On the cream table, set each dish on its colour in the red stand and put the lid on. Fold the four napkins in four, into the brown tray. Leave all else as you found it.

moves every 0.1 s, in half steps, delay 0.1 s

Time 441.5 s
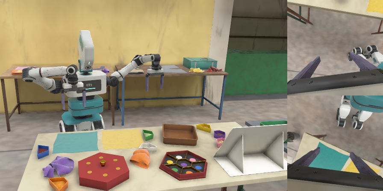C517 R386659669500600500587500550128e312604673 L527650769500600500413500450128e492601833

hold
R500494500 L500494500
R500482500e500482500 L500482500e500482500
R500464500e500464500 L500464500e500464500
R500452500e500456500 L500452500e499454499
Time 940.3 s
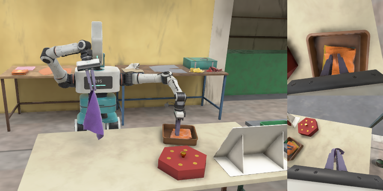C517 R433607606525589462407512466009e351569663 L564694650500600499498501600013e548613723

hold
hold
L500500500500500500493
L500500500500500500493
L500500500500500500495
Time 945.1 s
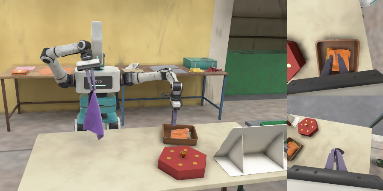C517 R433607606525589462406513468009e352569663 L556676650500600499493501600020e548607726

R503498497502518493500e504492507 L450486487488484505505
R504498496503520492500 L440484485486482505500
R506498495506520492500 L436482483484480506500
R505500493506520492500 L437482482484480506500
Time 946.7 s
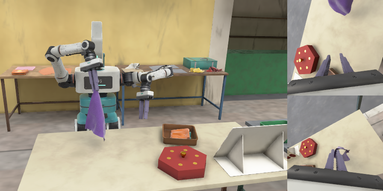C517 R437607602522588458412536530009e360566665 L502661636496588452437535569039e547601729

R503498494503520492500 L443490485481482512500
R506498495505518493500 L448496485478482515500
R506498495505518493500 L452498487477482516500
R506500495503520492500 L454498488477482516500
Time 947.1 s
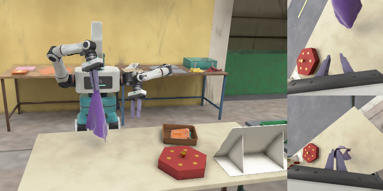C517 R439606600521588458419540544009e362566665 L490659633496579439425538554039e546600726

R504498496503520492500 L451498488478484518503
R504498496503518492500 L451498488477484519500
R506500495503518492500 L454498488475482517500e493504466
R505500493503518492500 L454498488475482517500e485504454
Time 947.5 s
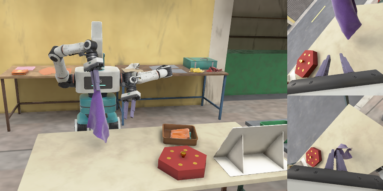C517 R440606599520588457430543556009e364566665 L480658630496566425414536537039e544601719

R503498494503518492500 L454498488475484517500
R504498496502518493500 L455498490477484519500
R504498496503518494500 L457498488477484519500
R506498495505520493500 L457496488475482517500
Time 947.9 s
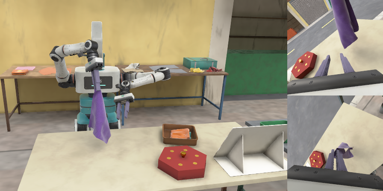C517 R441606598519588456441546566009e367566666 L470658628499552414406529519042e539605706

R505500493503520492500 L455496490477482516500e446528419
R504500496503518492500 L455496490477484516500e439528423
R504498496503518492500 L455496490475484517500e438536427
R504500496503518492500 L456498491475484517500e430544431
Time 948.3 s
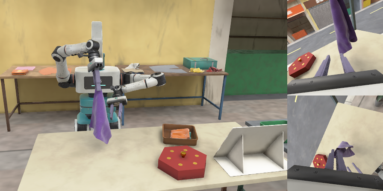C517 R442605597518588456454547576009e369567666 L460657625505535407402519502042e526612689

R504500496503518492500 L456498491475484517503e425544436
R504498496503518492500 L458498493477484516500
R504498496503516494500 L463498496480484513500
R503500494502512496500 L473498498485488511500
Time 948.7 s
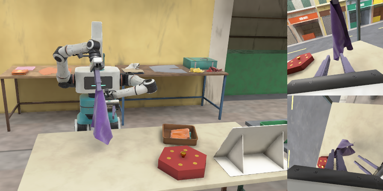C517 R443605596518588456468547582008e372567666 L450657624513519403401505488045e510622677

R503500497500508497500 L482498498490494507500
R501500501501504499500
L499500499499500501500
R500500500
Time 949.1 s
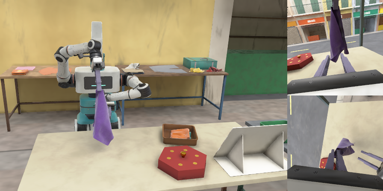C517 R443605596517588456473547584008e373567666 L447656623517514402401500483045e506625675

L500500500
hold
hold
hold
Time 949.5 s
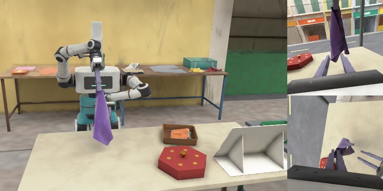C517 R443605596517588456473547584008e373567666 L447656623517514402401500483045e506625675

hold
hold
hold
hold
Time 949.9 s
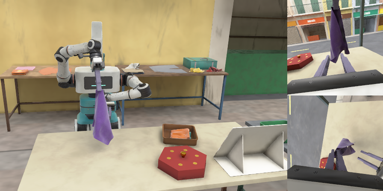C517 R443605596517588456473547584008e373567666 L447656623517514402401500483045e506625675

hold
hold
hold
hold
hold
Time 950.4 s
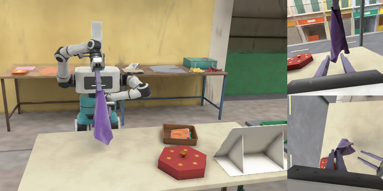C517 R443605596517588456473547584008e373567666 L447656623517514402401500483045e506625675

hold
hold
hold
hold
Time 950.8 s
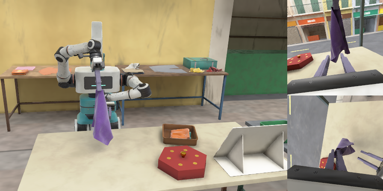C517 R443605596517588456473547584008e373567666 L447656623517514402401500483045e506625675

hold
hold
hold
hold
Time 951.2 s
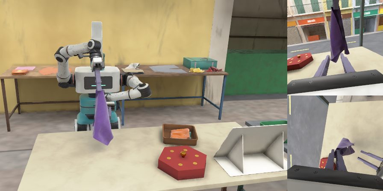C517 R443605596517588456473547584008e373567666 L447656623517514402401500483045e506625675

hold
hold
L496500498500496500497
L489500497499494499500e468490486
L479500495499490499500e420418476
